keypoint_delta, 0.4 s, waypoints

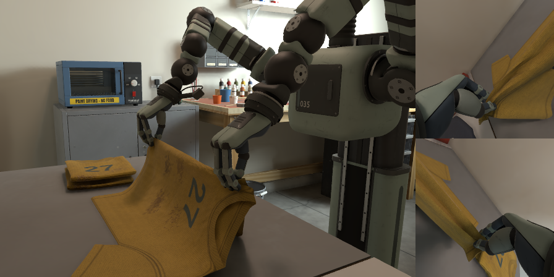R -140 176 866, -1 100 -1, -87 -1 -50, 1, tips 13 29 105, 19 42 106, 4 41 106, -10 38 102. L 37 177 547, 0 100 -1, 87 1 49, 2, tips 13 -27 105, 18 -42 105, 4 -41 106, -11 -40 103. Base. Camera 310, 0 19 98, 100 -1 0

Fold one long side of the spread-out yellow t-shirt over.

R512467508495501498503501502t504534483i497480491m500490494r500500500 L514467507496501497504501501t504466483i497519490m501510494r501501500 B500500500
